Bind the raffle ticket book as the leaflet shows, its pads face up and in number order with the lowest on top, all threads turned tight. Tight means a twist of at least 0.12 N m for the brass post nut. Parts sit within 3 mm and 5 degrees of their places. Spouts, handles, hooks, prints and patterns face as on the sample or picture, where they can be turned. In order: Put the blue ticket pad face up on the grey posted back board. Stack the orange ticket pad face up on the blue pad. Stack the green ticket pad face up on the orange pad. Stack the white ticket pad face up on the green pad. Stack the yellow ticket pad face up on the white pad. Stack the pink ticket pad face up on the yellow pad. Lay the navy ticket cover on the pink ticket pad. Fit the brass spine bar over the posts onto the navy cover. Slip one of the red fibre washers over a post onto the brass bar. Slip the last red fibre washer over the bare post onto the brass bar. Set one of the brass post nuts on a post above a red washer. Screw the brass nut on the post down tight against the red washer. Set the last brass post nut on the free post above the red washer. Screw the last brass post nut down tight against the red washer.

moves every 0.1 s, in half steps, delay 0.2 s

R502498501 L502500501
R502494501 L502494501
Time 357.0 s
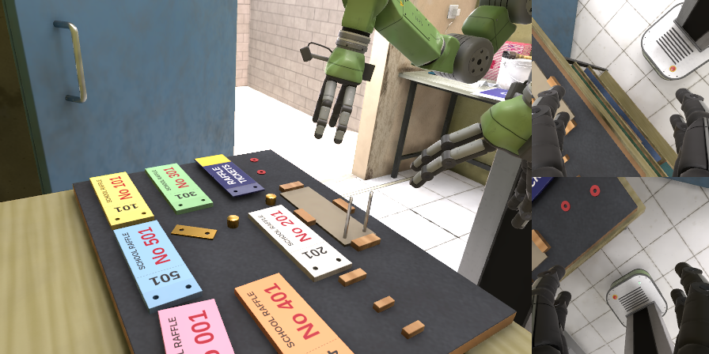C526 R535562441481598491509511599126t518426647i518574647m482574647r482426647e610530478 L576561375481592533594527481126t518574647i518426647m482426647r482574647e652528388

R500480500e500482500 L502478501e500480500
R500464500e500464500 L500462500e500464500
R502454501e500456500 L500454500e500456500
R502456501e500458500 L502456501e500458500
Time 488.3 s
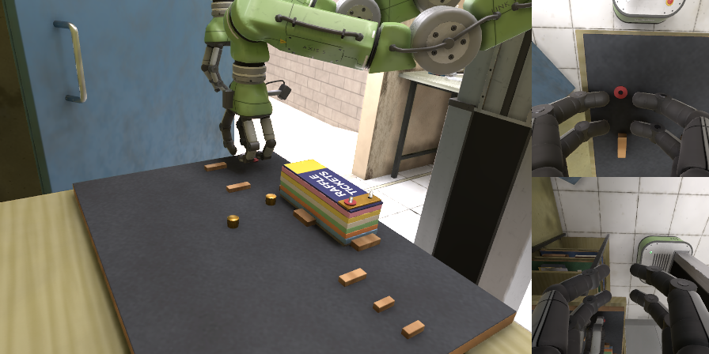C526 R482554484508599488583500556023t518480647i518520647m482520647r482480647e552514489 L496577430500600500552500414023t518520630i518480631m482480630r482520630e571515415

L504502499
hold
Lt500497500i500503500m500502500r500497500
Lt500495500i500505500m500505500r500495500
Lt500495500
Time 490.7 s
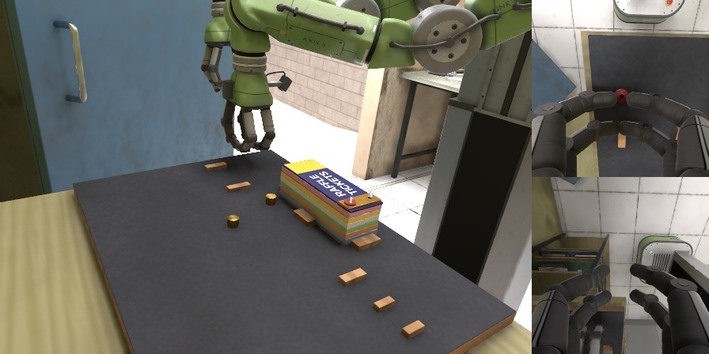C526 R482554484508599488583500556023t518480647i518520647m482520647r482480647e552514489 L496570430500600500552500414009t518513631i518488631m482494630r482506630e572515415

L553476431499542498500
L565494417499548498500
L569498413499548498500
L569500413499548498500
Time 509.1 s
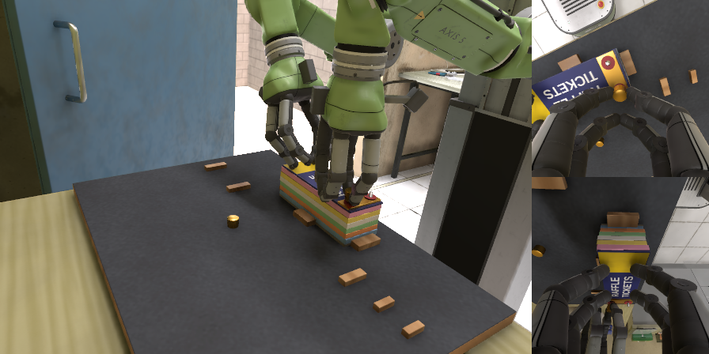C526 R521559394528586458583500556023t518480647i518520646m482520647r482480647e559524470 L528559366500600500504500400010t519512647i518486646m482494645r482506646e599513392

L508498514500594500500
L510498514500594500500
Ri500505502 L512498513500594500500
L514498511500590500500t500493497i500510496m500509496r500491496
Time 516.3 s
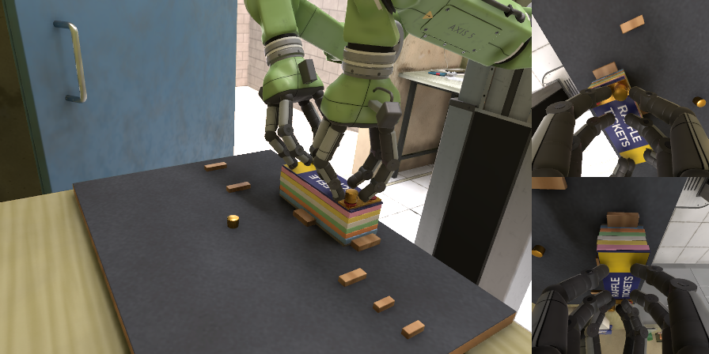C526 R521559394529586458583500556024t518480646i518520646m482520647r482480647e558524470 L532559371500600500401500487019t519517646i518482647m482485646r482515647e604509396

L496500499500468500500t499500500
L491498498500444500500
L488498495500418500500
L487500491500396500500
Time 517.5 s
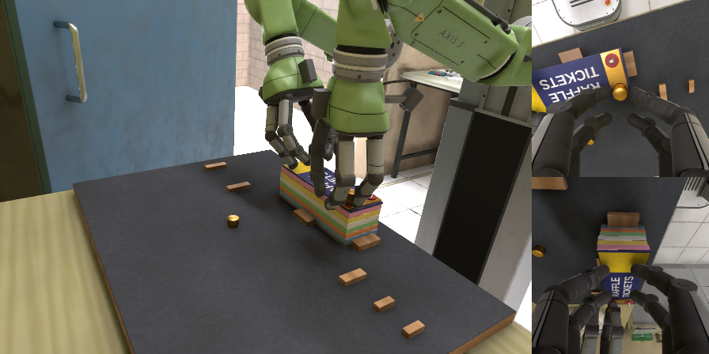C526 R521559394528586458583500556024t518480647i518520646m482520647r482480647e559524470 L528559365500600500536500407019t518517646i518482647m482483646r482517646e598516392

L516498489500386500500
L517500493500386500500t500498500i500504499m500502500r500498500
L518500499500384500500t500495500i500506499m500505500r500495500
L520500503500384500500
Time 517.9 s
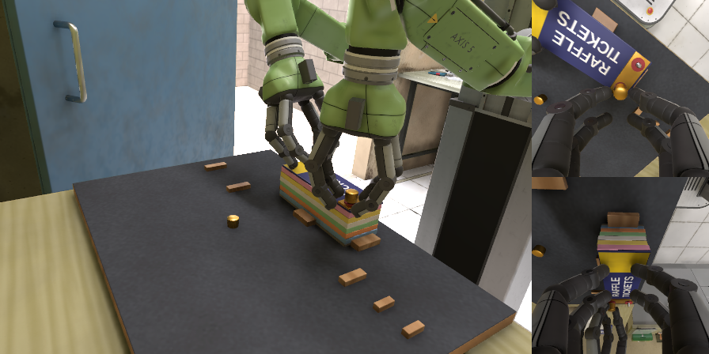C526 R521559394528586458583500556024t518480647i518520646m482520647r482480647e559524470 L531559362500600500594500467019t518517646i518482647m482483646r482517646e598520391

L518500505500384500500t500498500i500505500m500505500r500495500
L517500508500388500500t500501500i500499500m500505500r500495500
L513498509500408500500i500499500m500505500r500495500
L509500510502430499500m500505500r500495500
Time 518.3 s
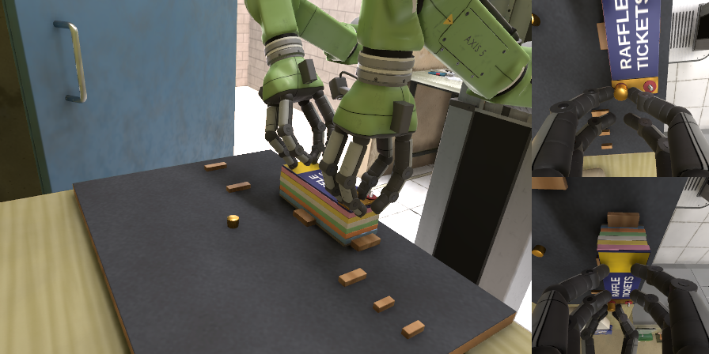C526 R521559394528586458583500556024t518480647i518520646m482520647r482480647e559524470 L535559363500600500586500551013t518515647i518486647m482488646r482512647e601525391

L504500505500462500500m500505500r500495500
L501500502500490500500t500498500i500501500m500503500r500498500
L500500500500504500500t500494498i500508497m500506497r500494497
L500500500500514500500t500489496i500514495m500511494r500488494
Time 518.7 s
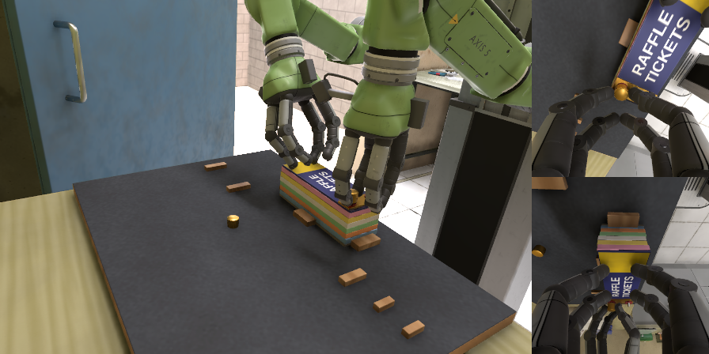C526 R521559394528586458583500556024t518480647i518520646m482520647r482480647e558524470 L537559364500600500558500582015t518516647i518485647m482493647r482507647e602525392

L497500497500534500500t500487495i500517493m500515492r500484492
L494498493500556500500r500485492
L490498493500582500500i500517493m500515492
L485498492500604500500i500516493m500515493
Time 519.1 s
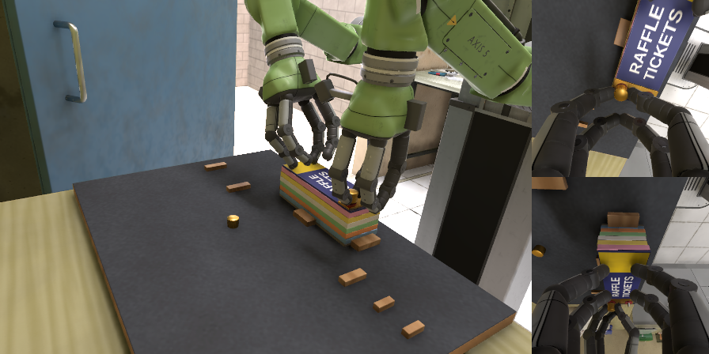C526 R521559394528586458583500556024t518480647i518520646m482520647r482480647e558524470 L536560363500600500571500570010t518514647i518487646m482494646r482505646e602524392

L484498494500614500500
L483498499500616500500
Ri500505502 L482500503501616502500
L483500507501616502500
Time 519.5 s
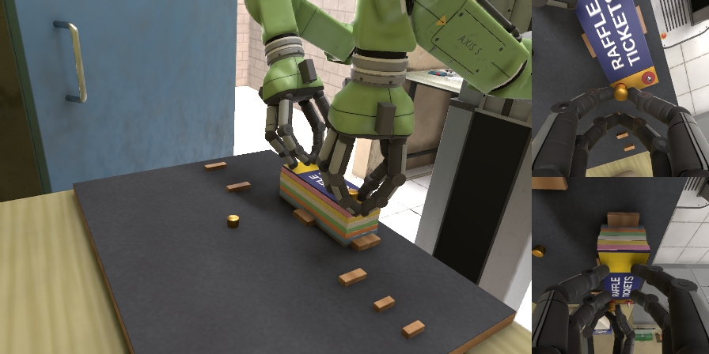C526 R521559394528586458583500556024t518480647i518520646m482520647r482480647e558524470 L533560362501600500600499500010t518514647i518487646m482494646r482505646e600521391

Rt500498500i500505503 L486498510499614502500
L489498514498614501500
L492500515500616500500
L494500516500616500500
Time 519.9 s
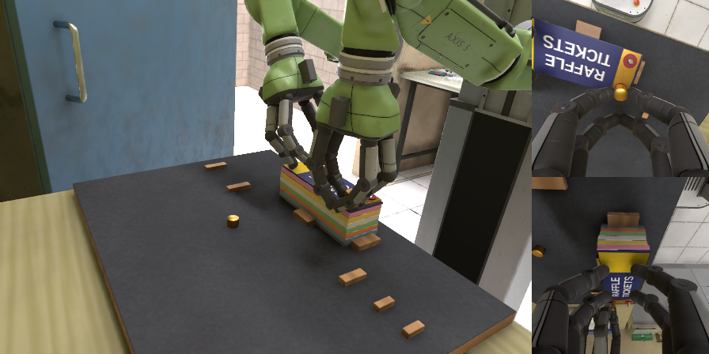C526 R521559394528586458583500556024t518480647i518520647m482520647r482480647e559524470 L529560364500600500565500424010t518513647i518487646m482494646r482505646e598518391

L499498519500616500500
Rt500501500i500506502 L501498518500616500500
L505500517500616500500
L511498516500614500500
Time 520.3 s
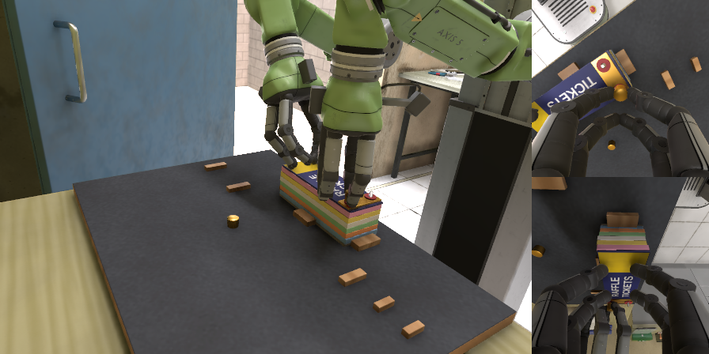C526 R521559394529586458583500556025t518478647i518520647m482520647r482480647e558524470 L528560368500600500485500401010t518513647i518487646m482494646r482505646e599514393

Rt500501500 L513498515500614500500
Rt500501500 L515500510500612500500t500492497i500513495m500511495r500489495
L514498506500596500500t500497499i500504499m500504499r500496499
Rt500501500 L512498505500572500500t500501500i500499500m500499500r500501500
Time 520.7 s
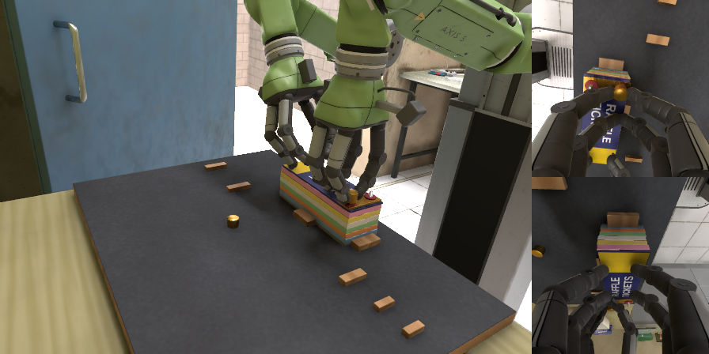C526 R521559394529586458583500556024t518479647i518520647m482520647r482480647e558524470 L530560371500600500415500447010t518513647i518487646m482494646r482505646e602511395

Rt500501500 L507500502500538500500t500501500i500499500m500499500r500501500
L502500501500512500500t500502499i500498499m500498499r500502499
Lt500502500i500498500m500498500r500502500e500470500
Lt500504500i500496500m500496500r500504500
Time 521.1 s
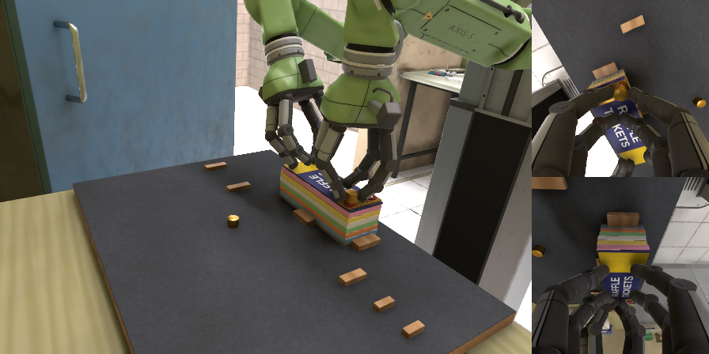C526 R521559394529586458583500556024t518480647i518520647m482520647r482480647e558524470 L532560371500600500401500488014t518515647i518485647m482492646r482507646e604509396

Lt500503500
Lt500501500i500498500m500494500r500506500
Li500501500m500494500r500507500
Ri500506501 L500498500500498500500
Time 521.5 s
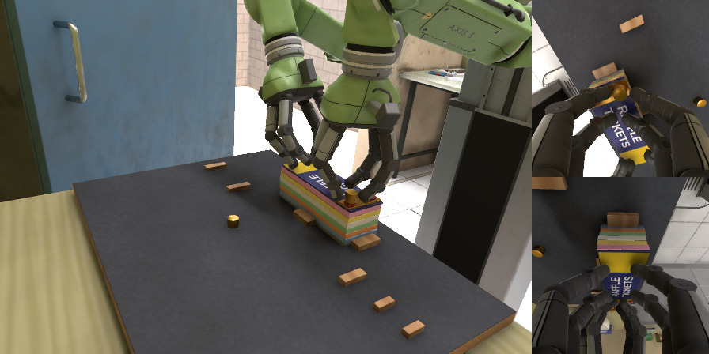C526 R521559394529586458583500556024t518480647i518520647m482520647r482480647e558524470 L532560371500600500401500488021t518518647i518481647m482489646r482510646e604508396

L500498500500496500500
L500498500500492500500m500498501
Ri500505502 L498498501500480500500
L496500499500460500500m500499500
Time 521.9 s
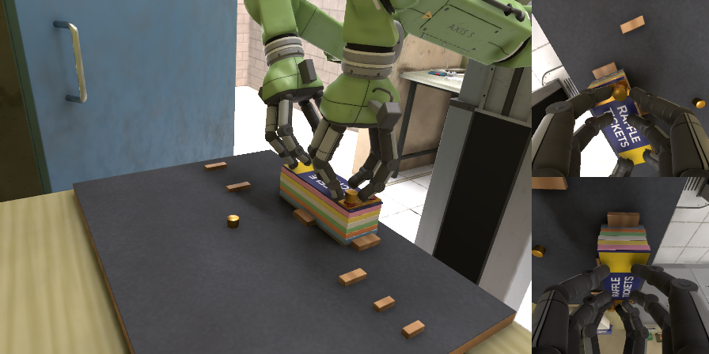C526 R521559394529586458583500556024t518481646i518521646m482520647r482480647e558524470 L532559371500600500401500485019t518518647i518482647m482484646r482516646e604508396

L491500496500434500500
Rt500499500 L488500493500408500500
L489500491500392500500
L490500486500384500500
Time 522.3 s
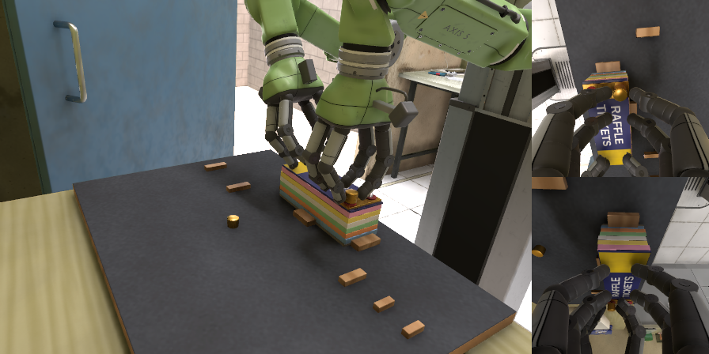C526 R521559394528586458583500556024t518481646i518521646m482520647r482480647e559524470 L530559371500600500414500450019t518518647i518483647m482483646r482517646e603510395

L491498484500384500500
Rt501499501 L495498483500384500500
L501500483500384500500
Ri500504503 L506500484500384500500
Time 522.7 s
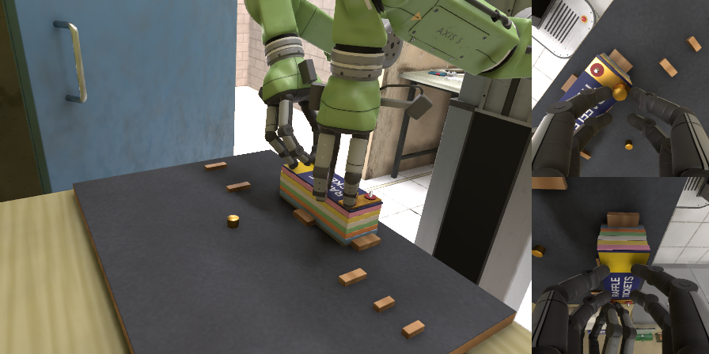C526 R521559394529586458583500556024t518480646i518520646m482520647r482480647e558524470 L528559367500600500481500402019t518518647i518483647m482483646r482517646e599513393

L508498485500384500500
L513500486500384500500
L515500487500386500500
Rt500499500i500505502 L516500491500386500500
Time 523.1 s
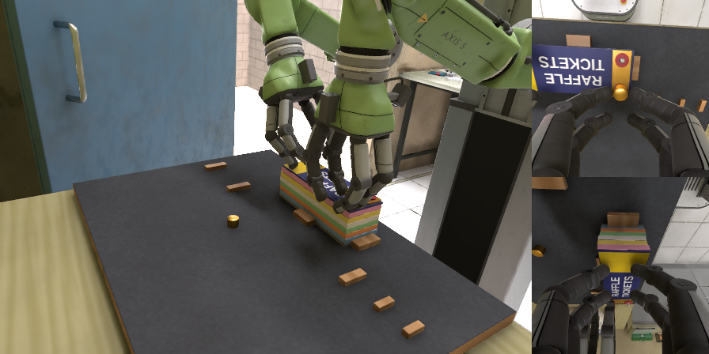C526 R521559394529586458583500556024t519480647i518520647m482520647r482480647e558524470 L529559364500600500563500422019t518518647i518483647m482483646r482517646e598517391

L517498495500384500500t500495500i500505500m500504500r500496500
L518500499500384500500
L520500503500384500500t500495500i500505500m500504500
L519500507500386500500t501500500i500501500m500504501r500496501
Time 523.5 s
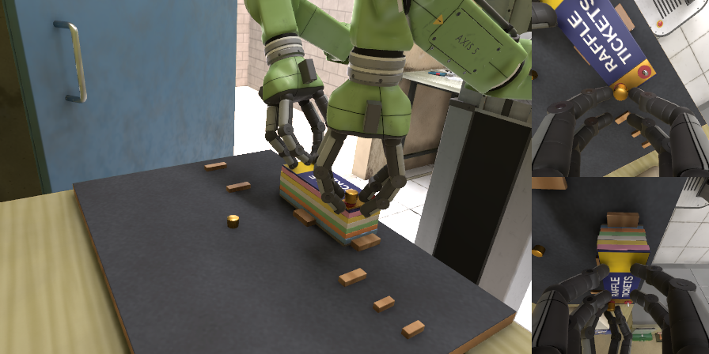C526 R521559394529586458583500556024t519480647i518520647m482520647r482480647e558524470 L533559362500600500600500497015t518516647i518484647m482484646r482515646e599521391

L515500508500394500500m500504500r500496500
L511500509500414500500i500500499m500505500r500496500
Ri500505501 L507500508502444499500m500506500r500494500
L503500503502476499500m500505500
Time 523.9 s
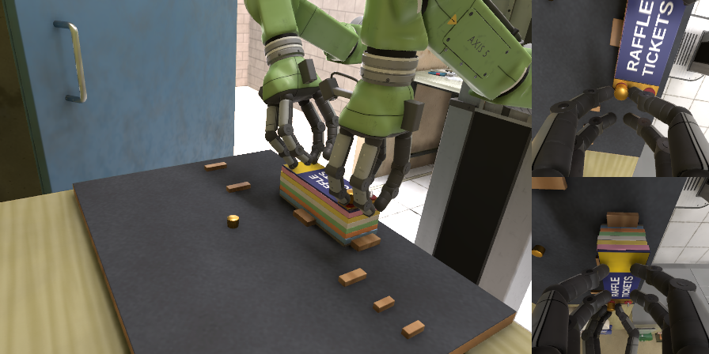C526 R521559394529586458583500556024t519480647i518520647m482520647r482480647e558524470 L536559363500600500571501570014t519516647i518485647m482489647r482511647e602525392

Ri500506501 L500500500499498498500m500505500r500495500
L500500500500506500500t500495498i500506498m500504497r500496497
Ri500505502 L498500499500520500500t500491497i500512496m500510495r500490495
L496500495500542500500t500487494i500517493m500516491r500485491
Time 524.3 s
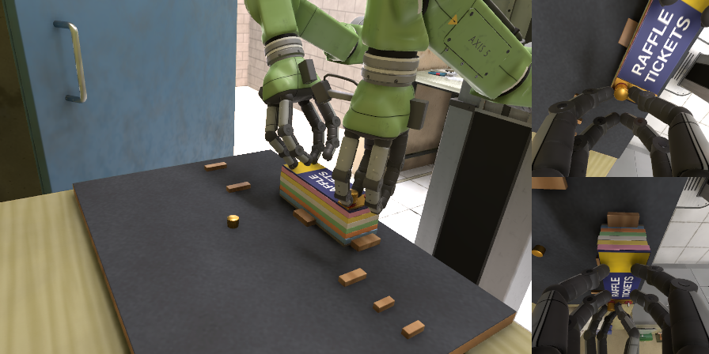C526 R521559394528586458583500556024t519480646i518520646m482520647r482480647e558524470 L536560364500600500559500581014t519516647i518485646m482493647r482507647e602525392

L492498494500568500500m500515492
L488498493500592500500t499488495
L484498494498610501500r500486493
L482498497499614502500
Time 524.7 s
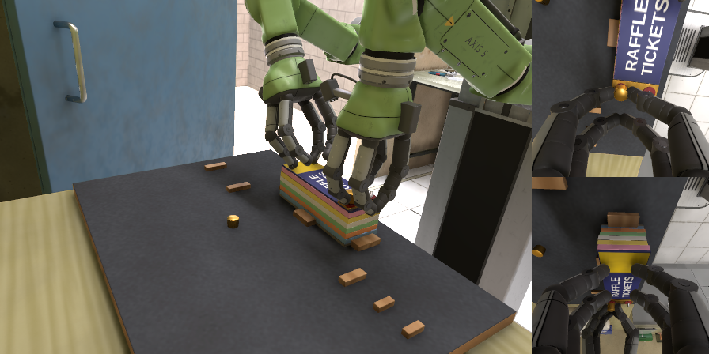C526 R521559394528586458583500556024t519480646i518520646m482520647r482480647e559524470 L535560363501600500585499553010t519513646i518487646m482495646r482505645e601524392

Rt499498501 L484498501501614502500
L483498505500616500500
Ri500504502 L484498509500616500500
L487498512500616500500
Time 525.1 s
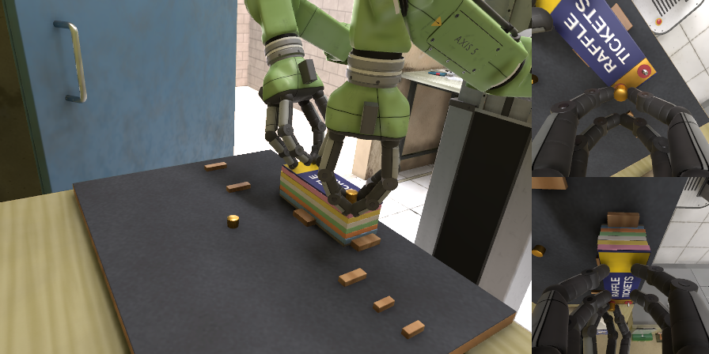C526 R521559394528586458583500556024t518480647i518520646m482520647r482480647e559524470 L531560362500600500596500471010t518513646i518487646m482495645r482506645e599520391

L489498514500616500500
Rt501499500 L492498517500616500500
L497498518500616500500
Ri500504503 L499498519500616500500
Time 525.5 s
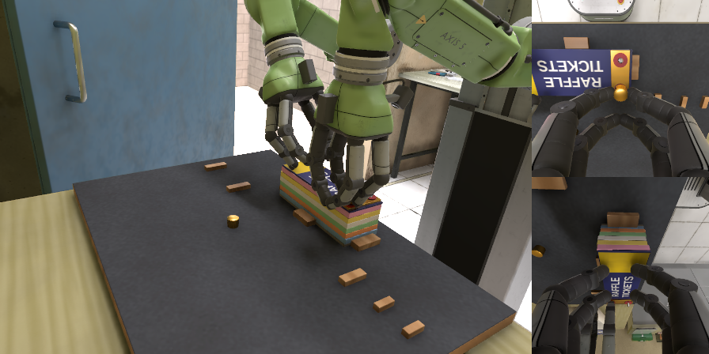C526 R521559394529586458583500556024t518480647i518520646m482520647r482480647e559524470 L528560365500600500540500408010t518513646i518487646m482495645r482506645e598516392

L503498518500614500500
L509498518500614500500
Ri500505502 L511498516500616500500t501489496i499517493
Ri500505502 L514498513500616500500
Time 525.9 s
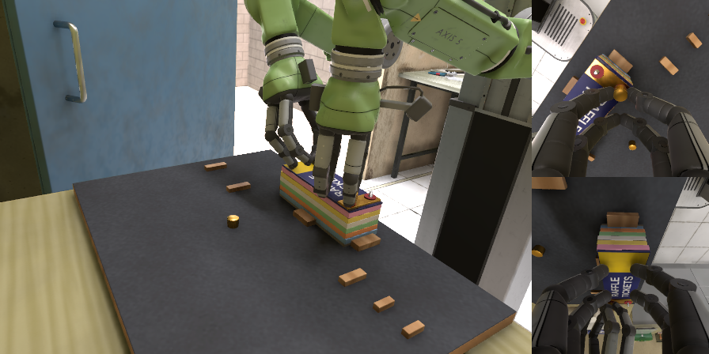C526 R521559394529586458583500556024t518479647i518520647m482520647r482480647e558524470 L529560369500600500457500410010t518513646i518487646m482495645r482506645e599513393

L515498510500606500500t500494498i499509497m500508497r500492497
Rt500500501 L514498506500586500500t499500500i500501500m500501500r500499500
L509498504500558500500t499501500i500499500m500499500r500501500
Rt500501500 L504500501500528500500t500501500i500499500m500499500r500501500
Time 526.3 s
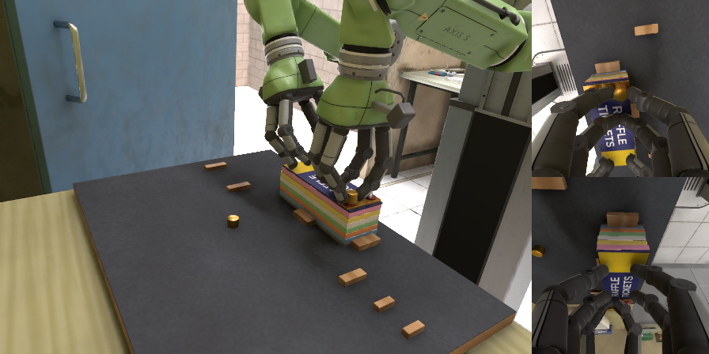C526 R521559394529586458583500556024t518479647i518520647m482520647r482480647e558524470 L531560371500600500405500469011t519513647i518487646m482494646r482506646e603510395

Ri500505502 Lt500502499i500498499m500498499r500502499
Lt500502499i500498499m500498499r500502499
Lt500503499i500497499m500497499r500503499
Lt500501500
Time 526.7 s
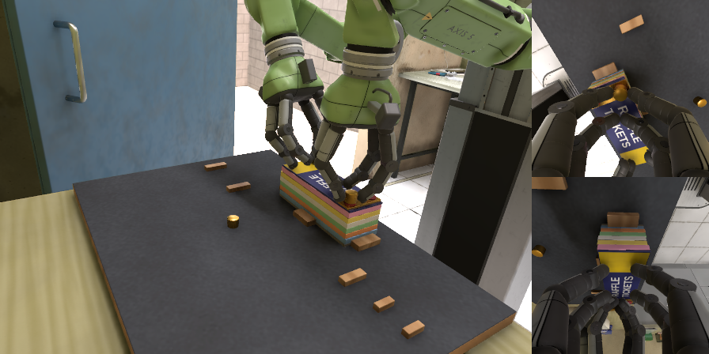C526 R521559394529586458583500556024t518480647i518520647m482520647r482480647e558524470 L532560371500600500401500488015t518516647i518484646m482492646r482508646e604509396

Li500499500m500493501r500507501
Ri500505501 L502498501i500501500m500493501
L501498502500498500500i500501501m500494501r500506501
L500498500500494500500
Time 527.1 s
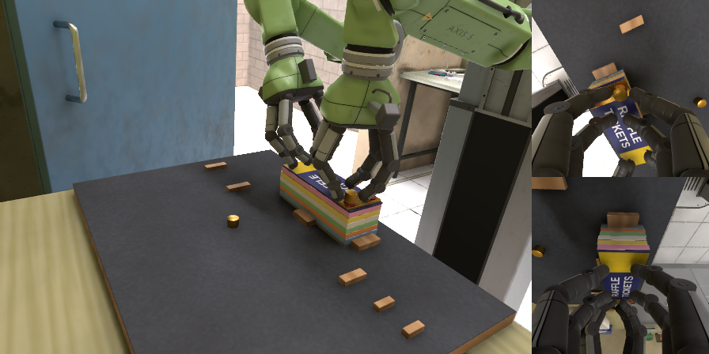C526 R521559394529586458583500556024t518480647i518520647m482520647r482480647e558524470 L532560371500600500401500488019t518517646i518482646m482488646r482512645e604509396

L500498500500488500500
L496498499500470500500
L491500498500446500500m500499500
L490500495500418500500
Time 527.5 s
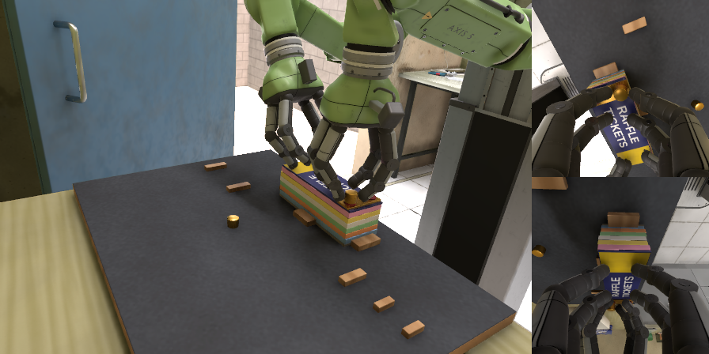C526 R521559394528586458583500556024t518480647i518521646m482520647r482480647e558524470 L532559371500600500402500480018t518517646i518483647m482484646r482517646e604509395

L489500491500398500500
Ri500504502 L488500489500388500500
L490500486500384500500
L493498483500384500500
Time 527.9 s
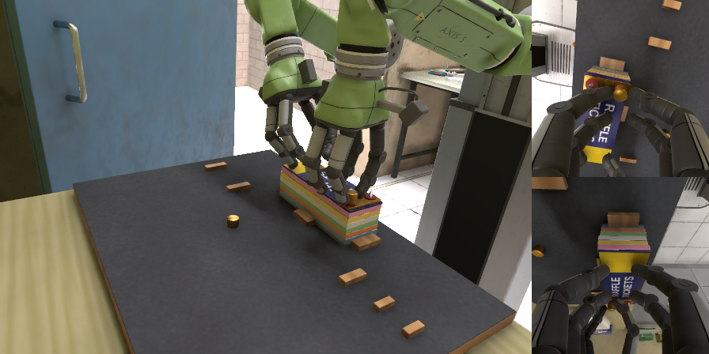C526 R521559394528586458583500556024t518480647i518521646m482520647r482480647e559524470 L529560370500600500433500425018t518517646i518483647m482483646r482517646e601512394

L499498482500384500500
L503500482500384500500
L508500483500384500500
Rt501499500 L510498485500384500500
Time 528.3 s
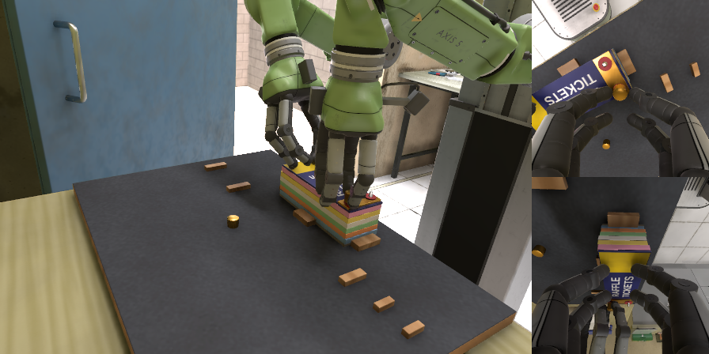C526 R521559394528586458583500556024t518480647i518521646m482520647r482480647e559524470 L528559366500600500513500401018t518517646i518483647m482483646r482517646e598515392

Ri500503502 L513498488500386500500
L516500491500386500500
L517500495500384500500t500498500i500502500m500501500r500499500
L518500497500384500500t500496500i500505500m500504500r500496500
